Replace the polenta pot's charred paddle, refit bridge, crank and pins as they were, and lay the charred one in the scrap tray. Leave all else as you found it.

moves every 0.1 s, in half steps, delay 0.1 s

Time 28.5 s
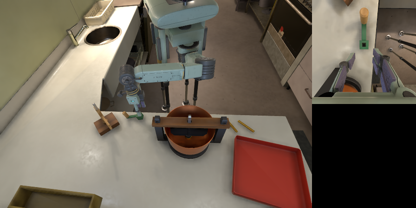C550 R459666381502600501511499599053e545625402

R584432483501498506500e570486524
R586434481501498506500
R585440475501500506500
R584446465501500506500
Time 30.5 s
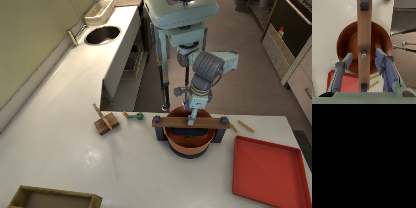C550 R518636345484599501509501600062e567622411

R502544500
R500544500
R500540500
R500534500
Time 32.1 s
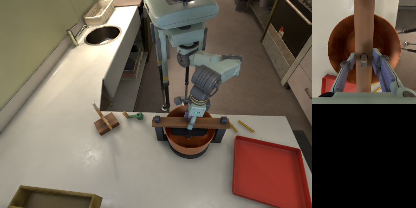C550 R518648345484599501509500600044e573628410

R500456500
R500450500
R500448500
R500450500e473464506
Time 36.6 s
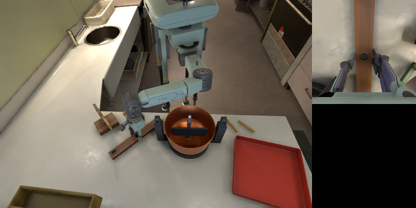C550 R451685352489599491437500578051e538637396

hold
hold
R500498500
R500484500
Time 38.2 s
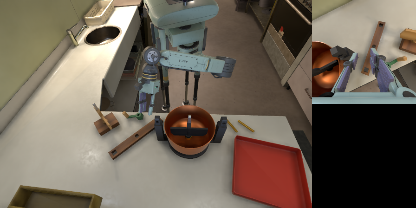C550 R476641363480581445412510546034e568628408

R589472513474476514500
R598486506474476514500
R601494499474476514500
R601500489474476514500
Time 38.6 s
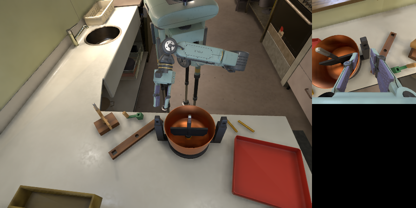C550 R496638364483566427404507529034e587631419

R598498479476476514500e572546550
R590498468475476512500e562540547
R581500462477478511500e552528549
R559500465481484509500e536518539
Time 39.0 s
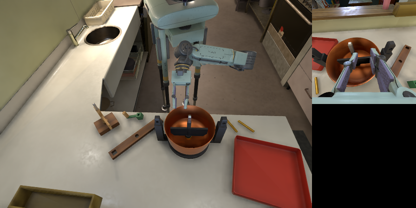C550 R512638359489553416401502514034e601639430

R541500474487488506500
R518500487
R505500495
R500500498500500500500
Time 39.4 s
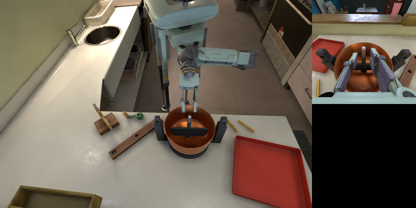C550 R518638355492547412400500509034e604641433

R500500500
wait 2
R499504490
R499510480
R498514472
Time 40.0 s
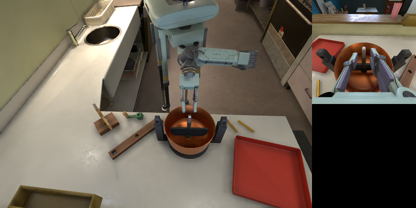C550 R518639353492547412400500509034e603642432

R498516472
R498514472498500500500
R499512478
R500508488
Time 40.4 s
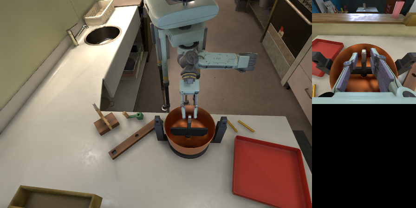C550 R518642348492547412400500509034e602644430

R499502496
hold
R498500500500500500466
hold
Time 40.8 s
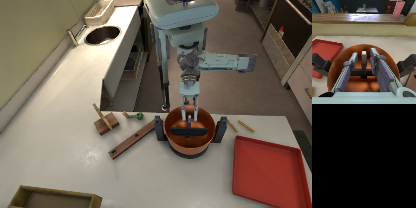C550 R517642347492547412400500509033e602644430

R500500500
hold
hold
hold
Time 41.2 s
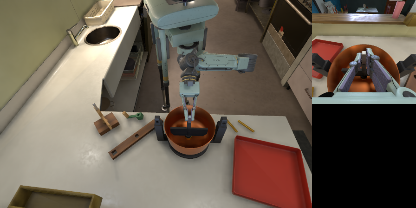C550 R517642347492547412400500509012e602644430

hold
hold
R500498500
R500486500
R500470500
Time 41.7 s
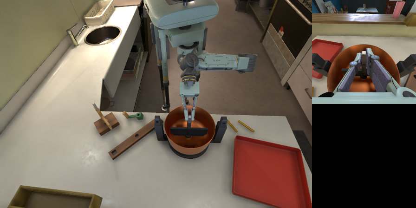C550 R517641347492547412400500509011e602643430

R500450502
R500434502
R500424500
R500426500
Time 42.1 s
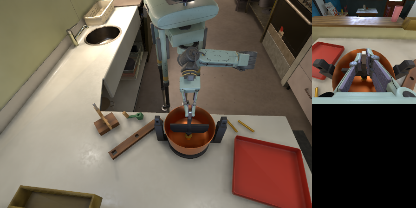C550 R517631347492547412400500509011e599637429

R500426500
R500424500
R500424500
R500424500
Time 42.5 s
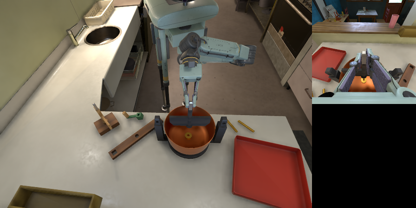C550 R517613347492547412400500509011e595628429

R500426500e474472490
R500428500e470488474
R500444500e474492476
R500462500
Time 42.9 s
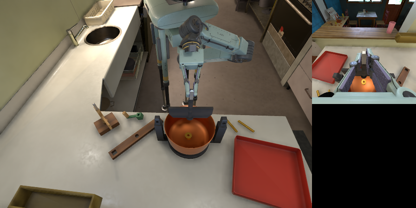C550 R517600347492547412400500509011e590624426

R500480500
R500492500
hold
hold
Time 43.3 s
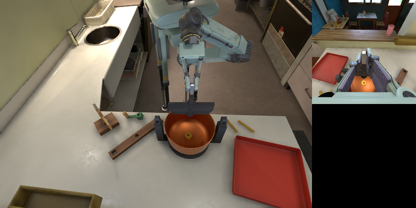C550 R517596347492547412400500509011e589623426

hold
R504502501501504496500
R509502503501510492500
R515502508500516484500
R518504511501522480500
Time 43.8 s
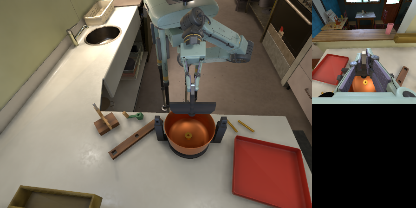C550 R520597348489548413402508517011e591624427

R520506513502526475500
R524506511502526473500
R524506511502528473500
R522506513502528473500
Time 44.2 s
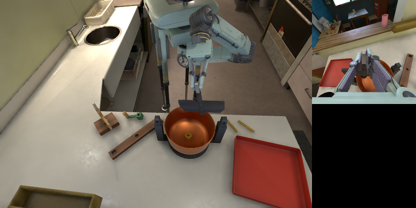C550 R524598350482551416409524534011e595627429

R524506513502528473500
R522506513502528471500
R524506513502526471500
R524508513502526473500
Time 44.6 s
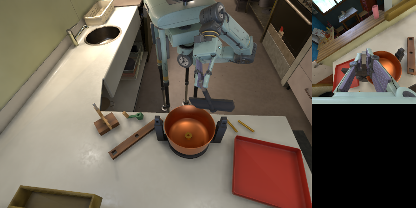C550 R529599354477557421426542553011e598630431

R524508513502528473500e506512501
R524508511502528473500
R524508509502528471500
R526510508502526471500
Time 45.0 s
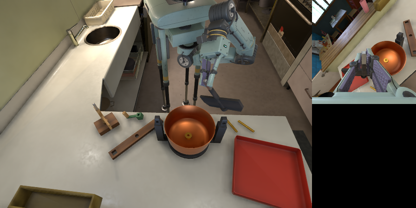C550 R534601356473563428448554567011e599632432

R526510510502526473500
R526512508502528473500
R525514506502528473500
R525516506502528471500
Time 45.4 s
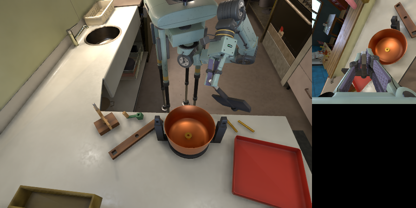C550 R539604357472569433471560575011e600632433

R527516504502526471500
R527516504502528471500e503494510
R527518502502528473500e510488523
R530522499502526473500
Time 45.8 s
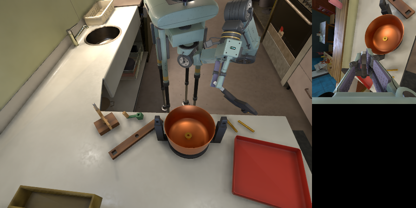C550 R545608358473575440499562578011e601631435

R530524498502526471500
R530528496502528471500
R531530491502528471500e506494515
R534534487502526471500e509494521
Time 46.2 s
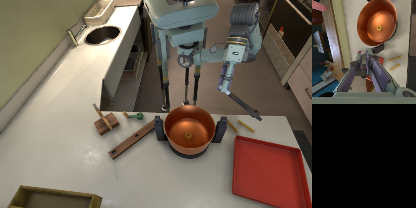C550 R551614357477581446527558577011e602631437

R535542481502526471500e507504509
R538552472502528471500
R541562465502528473500
R543566461502528473500
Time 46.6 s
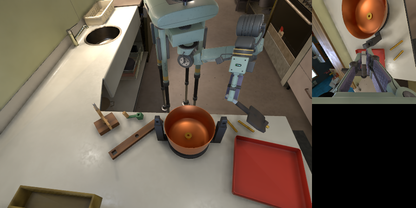C550 R559624351483586451552550569011e604634437

R542568459500526472500
R542568457500526472500
R542568457500528472500
R542568457502528471500
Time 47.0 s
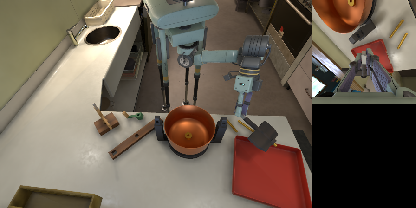C550 R568639342491589455574537557011e604639435

R542570457502528471500
R542568457500526472500
R542568459500526472500
R544568459500528474500
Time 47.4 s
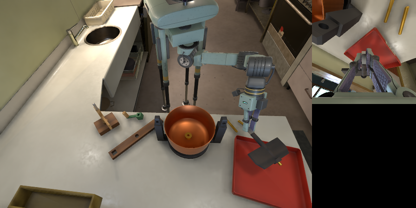C550 R578655332501590457591517539011e604644433

R542574459502528473500
R539578462500524474500
R530584469499518480500e505544495
R519582481498512486500
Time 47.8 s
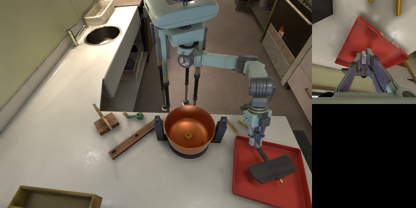C550 R586673325509590457597502523011e605651431

R509568491499506494500
R504546497
R500530502
R500522502
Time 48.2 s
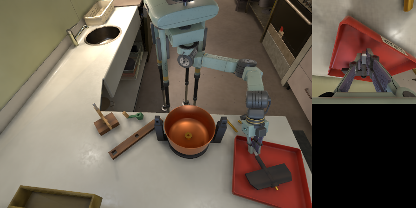C550 R586682324510590457598500522011e606657432

hold
R498502500
hold
hold
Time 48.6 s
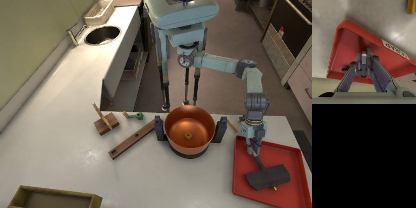C550 R586683325510590457598500522011e607658432

R500500500500502500522
hold
hold
hold
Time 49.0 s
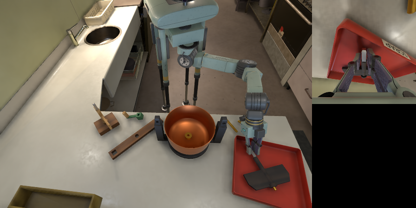C550 R586683325509590457598500521025e607658432

hold
hold
R500496500
R500482500
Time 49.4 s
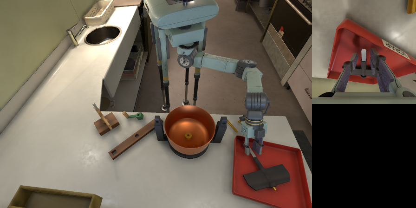C550 R586683325509590457598500521034e607658432

R500464500
R498446500500498500500
R495434505500496502500
R483430519501490506500
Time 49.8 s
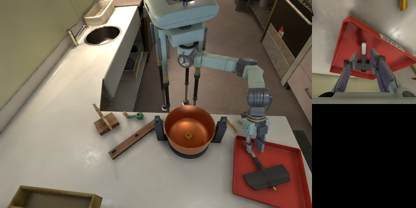C550 R586673325509590457598501522034e605652431

R467432535503484510500
R455428547504478514500e491466497
R447422552506474515500
R444422557507474517500e489444508
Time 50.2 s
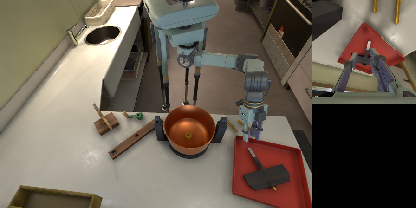C550 R576655335507592461592509539034e604644431

R442422557507474517500e489430518
R442418559507472517500
R442420559507472517500
R442420557507472517500
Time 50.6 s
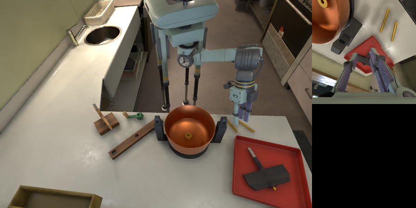C550 R565641346503594465582517554034e601631434

R442420557507472517500
R438422556507470519500
R429428555507470519500
R418440549507470519500
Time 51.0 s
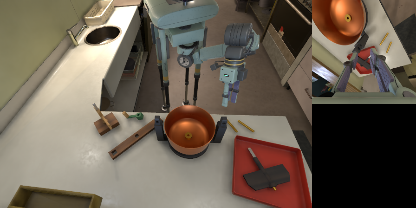C550 R550623359497595470564525573034e595621435

R410452544507468521500
R396468536507468521500
R393486526507470519500e462484473
R388502519507470519500e461492467
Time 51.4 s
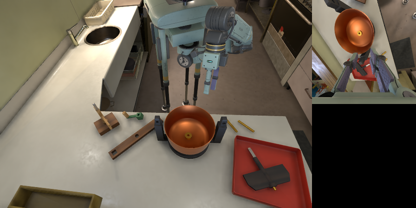C550 R531617366491596473544528585034e587614432

R389510513505472519500e463492471
R386514511505472518500
R386514511505472518500
R386516509507472519500e454502460
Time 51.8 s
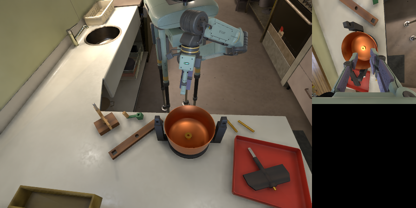C550 R507620368485595474522529593034e579611426

R388516509505474519500e449520443
R386518509505472519500e443520444
R388516509505472518500e440520450
R386514509505472518500e435516455
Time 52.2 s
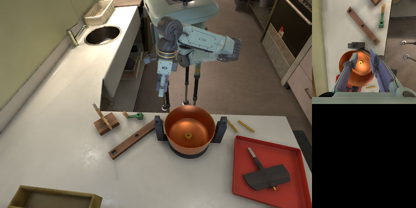C550 R481623371477594474497526597034e567615416

R386514509505472518500e428522452
R386516509505472519500e430516462
R386516511505474519500e426518467
R388514509505474518500e423518471
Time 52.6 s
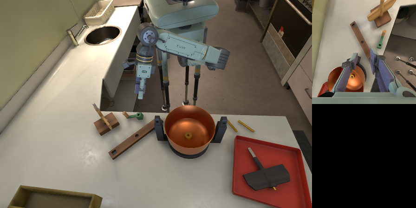C550 R460626372472592473477521595034e551618407

R386514509505472518500e420510478
R388514509505472519500e420512482
R388514511505472519500e416520482
R388516509505472519500e416516490
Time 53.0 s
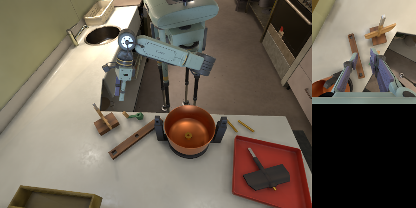C550 R436629374466589471456512589034e533621403

R388516509505472518500e412516495
R392514508505474518500e411522497
R402512507502476516500e420516504
R426510505502482512500
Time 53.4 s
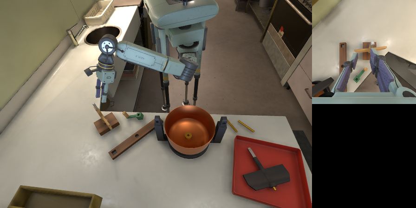C550 R413632376462586467439503579034e515624403

R450506503501488510500
R476502500499494506500
hold
hold
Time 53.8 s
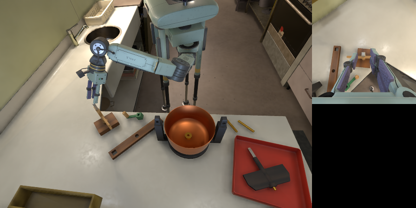C550 R406633377460585465434500576034e510625404

R502498500500500500500
hold
R500500500
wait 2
R497514496
